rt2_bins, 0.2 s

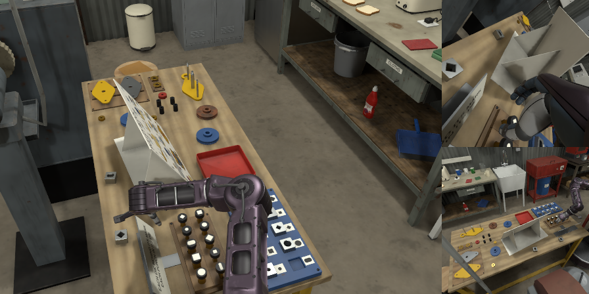R 575 -262 944, -9 -21 -97, 93 -38 0, 41, tips 12 12 104, 19 66 105, 6 66 105, -9 34 55, -18 33 50. Base. Camera -149 26 1843, 62 -44 -65, -57 -82 1

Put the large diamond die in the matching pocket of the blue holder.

0 152 157 130 123 132 125 123 128 128 128 128 128 128 128 128 128 128 128 128 128 128 128 128 128 128
